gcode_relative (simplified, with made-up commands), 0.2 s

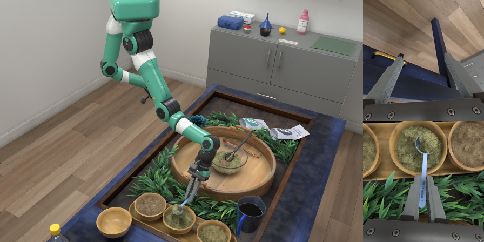R 120 -597 858, -38 -21 -90, -57 82 5, 11. L 238 201 755, 48 0 -88, 0 100 0, 80. Base. Camera -253 -1595 1941, 26 79 -56, 96 -29 4

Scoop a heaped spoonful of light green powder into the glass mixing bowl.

T1 G91 G1 X-0.6 Y0.6 Z3.4 A5.1 B2.1 C-0.5 S0.2
